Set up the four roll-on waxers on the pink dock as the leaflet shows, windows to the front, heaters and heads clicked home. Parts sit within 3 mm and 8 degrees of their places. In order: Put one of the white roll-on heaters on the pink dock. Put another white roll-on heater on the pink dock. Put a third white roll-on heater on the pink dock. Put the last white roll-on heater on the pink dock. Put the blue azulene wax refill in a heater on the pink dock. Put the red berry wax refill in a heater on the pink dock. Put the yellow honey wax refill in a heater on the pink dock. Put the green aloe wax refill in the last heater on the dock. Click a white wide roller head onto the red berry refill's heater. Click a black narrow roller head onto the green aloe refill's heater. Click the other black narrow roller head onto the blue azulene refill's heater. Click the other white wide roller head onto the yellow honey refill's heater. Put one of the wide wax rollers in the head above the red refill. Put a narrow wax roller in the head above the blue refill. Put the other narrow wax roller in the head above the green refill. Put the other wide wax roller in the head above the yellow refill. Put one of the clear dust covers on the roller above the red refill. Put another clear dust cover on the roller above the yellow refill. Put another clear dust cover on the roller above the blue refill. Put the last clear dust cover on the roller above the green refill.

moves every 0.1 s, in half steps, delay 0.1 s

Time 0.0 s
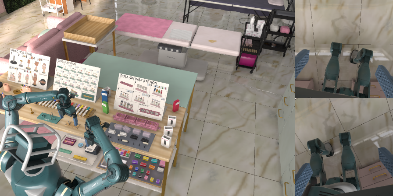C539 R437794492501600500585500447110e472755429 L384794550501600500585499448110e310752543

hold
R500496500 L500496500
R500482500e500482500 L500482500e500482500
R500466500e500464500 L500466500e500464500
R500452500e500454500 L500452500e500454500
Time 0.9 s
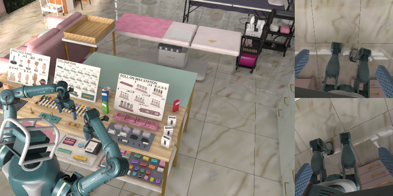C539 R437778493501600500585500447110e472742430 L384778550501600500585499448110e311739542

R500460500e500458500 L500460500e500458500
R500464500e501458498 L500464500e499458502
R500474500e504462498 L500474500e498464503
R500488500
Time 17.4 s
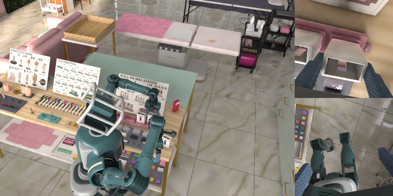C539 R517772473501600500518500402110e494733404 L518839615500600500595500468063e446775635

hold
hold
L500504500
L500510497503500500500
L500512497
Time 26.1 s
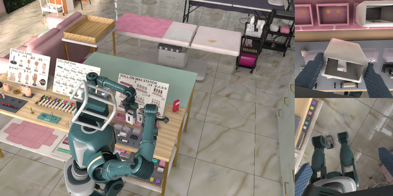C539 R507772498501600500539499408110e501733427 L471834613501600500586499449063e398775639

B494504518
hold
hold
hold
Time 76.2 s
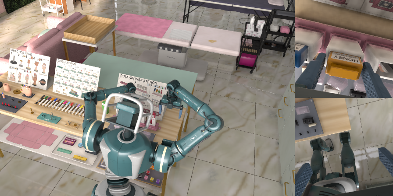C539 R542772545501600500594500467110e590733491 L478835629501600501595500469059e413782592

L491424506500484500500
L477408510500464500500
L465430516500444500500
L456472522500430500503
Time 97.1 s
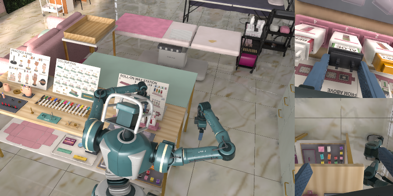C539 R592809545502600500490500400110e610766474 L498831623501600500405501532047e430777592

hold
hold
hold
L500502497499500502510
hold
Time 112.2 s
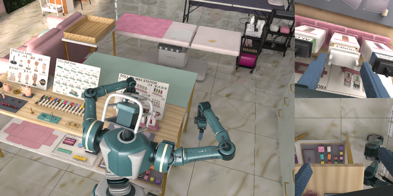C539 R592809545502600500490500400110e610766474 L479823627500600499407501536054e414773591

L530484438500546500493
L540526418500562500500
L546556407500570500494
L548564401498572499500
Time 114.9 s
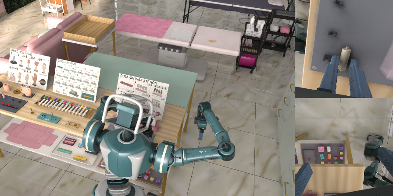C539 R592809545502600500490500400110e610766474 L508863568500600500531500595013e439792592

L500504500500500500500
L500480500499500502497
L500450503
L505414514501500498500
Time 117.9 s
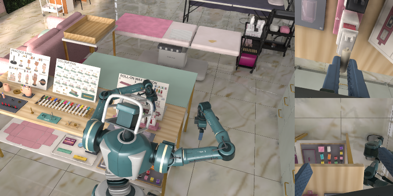C539 R592809545502600500490500400110e610766474 L521822615526596492532500595013e438780592

hold
hold
L490500503503500512500
L482498507507500520500
L488498506507500518500
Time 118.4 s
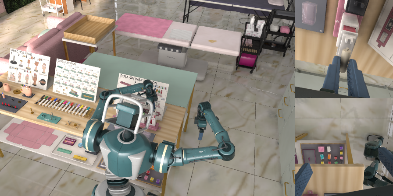C539 R592809545502600500490500400110e610766474 L519822615517598494532500595013e440778591

hold
hold
hold
L500504500
L501508498
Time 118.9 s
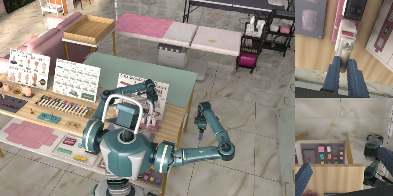C539 R592809545502600500490500400110e610766474 L519822615516599495532500595013e441777591

L501512498
L500510500
L497506500
L496502502
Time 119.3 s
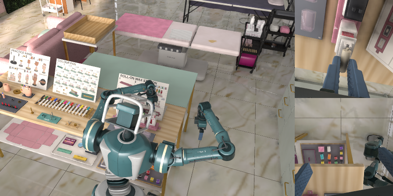C539 R592809545502600500490500400110e610766474 L519824615516599495532500595013e441778591

hold
L497500500502500504500
L497502500504500508500
L500504500503500510500
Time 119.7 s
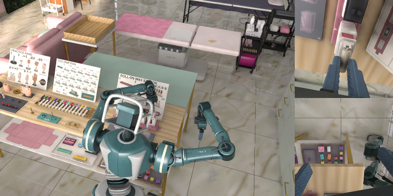C539 R592809545502600500490500400110e610766474 L518824616514599496532500595013e442778591

L503506500501500508500
L503506500502500507500
L503506500504500508500
L501506498504500511500
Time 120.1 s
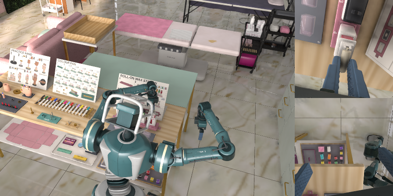C539 R592809545502600500490500400110e610766474 L518825615508600497532500595013e445777590

L500508500504500511500
L500508500504500511500
hold
L500502500
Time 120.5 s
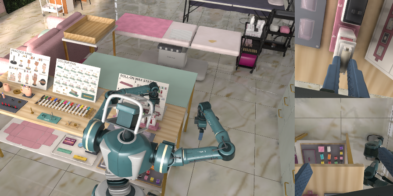C539 R592809545502600500490500400110e610766474 L519827615500600500532500595013e449777589

hold
hold
L500502500500500500510
hold
hold
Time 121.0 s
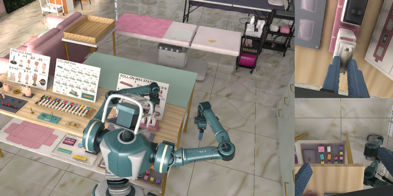C539 R592809545502600500490500400110e610766474 L519827615500600500532500595023e449777589

hold
L497484500
L494458501
L467450500500502500500
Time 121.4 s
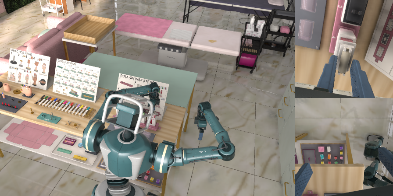C539 R592809545502600500490500400110e610766474 L518825615500600500532500595023e448775589

L424468497500506500503
L388498498499508502505
L374520500499506502500e372504513
L373532498499506502500
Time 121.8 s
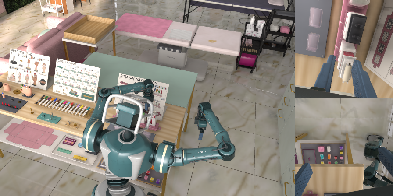C539 R592809545502600500490500400110e610766474 L501820615500600501536500593028e428774592

L371534497499508502500
L371536497498508499504
L371536497498508499500
L374538497499508502503
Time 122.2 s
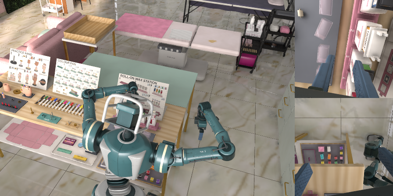C539 R592809545502600500490500400110e610766474 L474827614501600501540499591032e401778588

L377542496499506502500
L394560497499506502500
L417586500499504502500
L450594499
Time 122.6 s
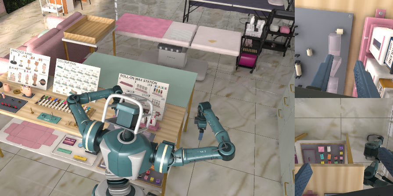C539 R592809544502600500490500400110e610766474 L450838613500600501545499589035e382785579

L478580499500502500500e488520493
L496550499
L500522500500500500500
L500506500
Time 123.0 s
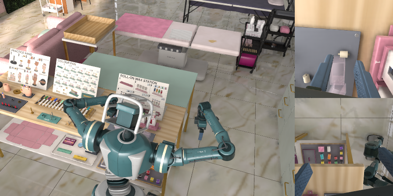C539 R592809545502600500490500400110e610766474 L446853613500600500546500589035e381788578

hold
hold
L500510503
L500522503
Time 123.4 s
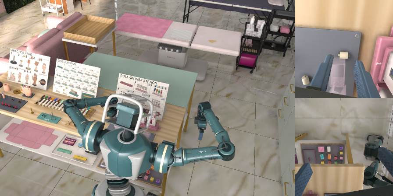C539 R592809545502600500490500400110e610766474 L446854613500600500546500589035e381788578

L502528501
L500528500
L500528500
L500528500
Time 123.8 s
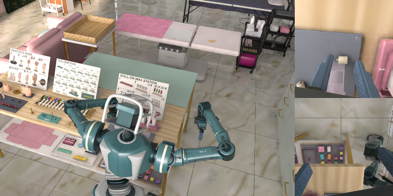C539 R592809545502600500490500400110e610766474 L446860613500600500546500589035e382790579

L500526500
L500524500
L500516500
hold
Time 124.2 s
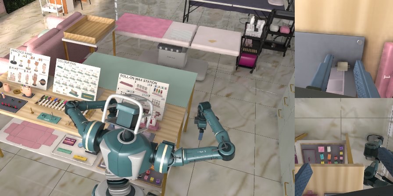C539 R592809545502600500490500400110e610766474 L446865613500600500546500589035e382792579

hold
L500498500500500500486
hold
hold
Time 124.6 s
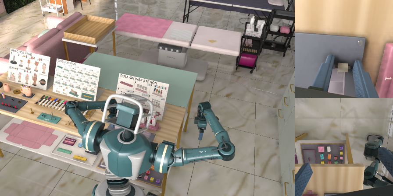C539 R592809545502600500490500400110e610766474 L446864613500600500546500589024e382792579

hold
L500498500
L500486500500500500497
L500472500
L500464500
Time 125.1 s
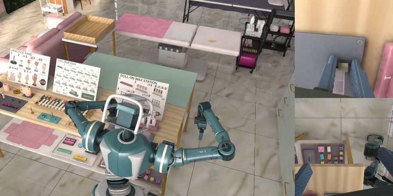C539 R592809545502600500490500400110e610766474 L446862613500600500546500589023e382791579

L500464500
L500464500
L502468501
L500480500
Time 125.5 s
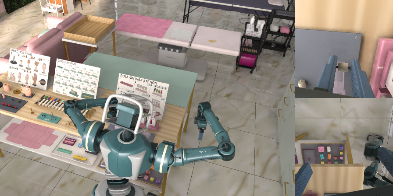C539 R592809545502600500490500400110e610766474 L446854613500600500546500589023e381789578

hold
L500500500
hold
L500496500
L498472499
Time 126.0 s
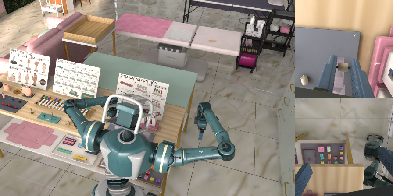C539 R592809545502600500490500400110e610766474 L446853613500600500546500589023e381788578

L495448494500496500500
L477444465500484500500
L456464439500474500500
L460526447500478500500e456502462
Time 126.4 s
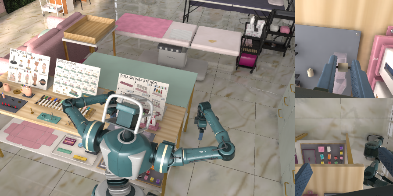C539 R592809545502600500490500400110e610766474 L441843606500600500536500593023e375786573

L479584471498488499500
L493594490497496500500
L498572496
L501544498
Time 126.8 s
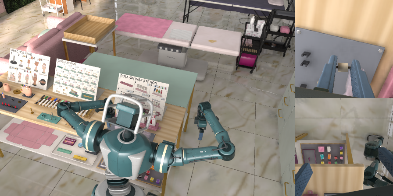C539 R592809545502600500490500400110e610766474 L439858603500600499531501595023e373790571

L500526500
L502516501
L500514500
L500510500
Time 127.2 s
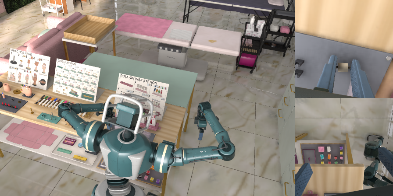C539 R592809545502600500490500400110e610766474 L439864603500600499531501595023e374791572

hold
hold
hold
L500500500500500500511
hold
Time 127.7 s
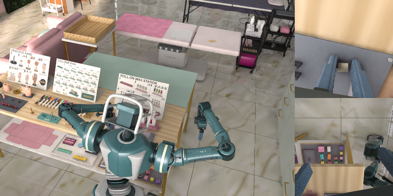C539 R592809545502600500490500400110e610766474 L439864603500600500531500595023e374792572

hold
hold
L500484500500502500500
L500456500500504500500
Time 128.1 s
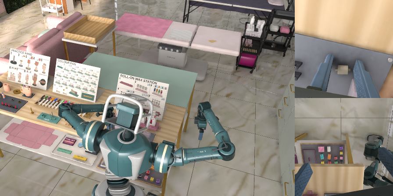C539 R592809545502600500490500400110e610766474 L439864603500600499532501595034e373791572

L500444500500520500500
L501452498500548500500
L501470498500570500500
L502488497500580500500e499490502
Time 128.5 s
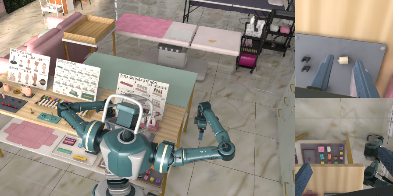C539 R592809545502600500490500400110e610766474 L439854602500600500559500581034e372789571

L501502498500580500500
L503506500500580500500
L504504498498580499497
L502504497498582499500
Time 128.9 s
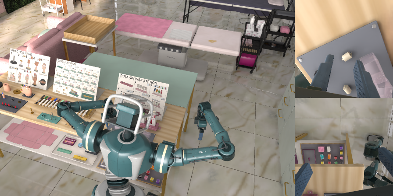C539 R592809545502600500490500400110e610767474 L440854602500600500594500534031e373788571

L501504498500580500500
L501504498500580500500
L501510498500566500500e505498504
L501520498500546500500e505500504
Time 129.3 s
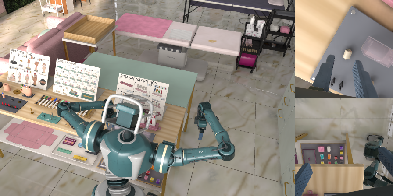C539 R592809545502600500490500400110e610766474 L440855601500600500598500480031e373788571

L501522498500526500500e505504504
Le502504501
L498502499500502500500
hold
